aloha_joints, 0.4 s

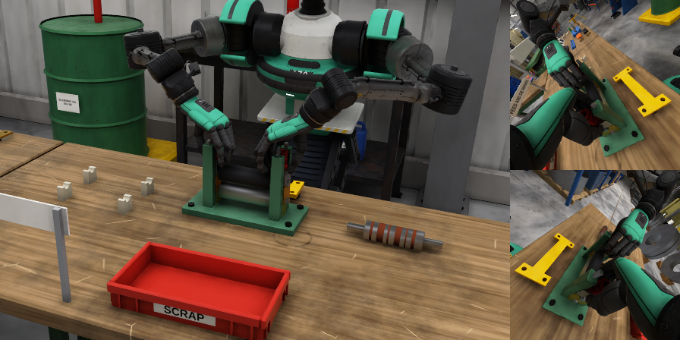R joints 91 40 -78 83 111 -71 -49, 542 -78 126, 1 2 -100, 2 100 2, 25, tips 15 28 124, 21 68 125, 4 69 126, -13 78 121, -27 83 110. L joints 89 38 -74 80 112 -75 -51, 540 82 128, -3 -3 -100, 0 100 -3, 25, tips 14 -29 124, 21 -69 125, 4 -69 126, -13 -78 122, -27 -83 109. Torso joints 235. Base. Camera 1677 408 637, -87 -30 -40, -34 94 3
[1.552, 0.667, -1.293, 1.403, 1.951, -1.312, -0.882, 0.26, 0.014, -0.029, 0.124, 0.021, -0.069, 0.125, 0.004, -0.069, 0.126, -0.013, -0.078, 0.122, -0.027, -0.083, 0.109, 1.590, 0.691, -1.356, 1.452, 1.945, -1.233, -0.861, 0.26, 0.015, 0.028, 0.124, 0.021, 0.068, 0.125, 0.004, 0.069, 0.126, -0.013, 0.078, 0.121, -0.027, 0.083, 0.110, 0.235, 0.000, 0.000, 0.000]

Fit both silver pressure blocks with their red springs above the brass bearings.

[1.546, 0.667, -1.292, 1.402, 1.948, -1.309, -0.886, 0.13, 0.013, -0.028, 0.124, 0.021, -0.070, 0.125, 0.004, -0.070, 0.126, -0.012, -0.079, 0.122, -0.027, -0.082, 0.109, 1.584, 0.689, -1.355, 1.447, 1.942, -1.231, -0.866, 0.13, 0.015, 0.027, 0.124, 0.021, 0.069, 0.125, 0.004, 0.070, 0.125, -0.013, 0.079, 0.121, -0.027, 0.083, 0.110, 0.235, 0.000, 0.000, 0.000]
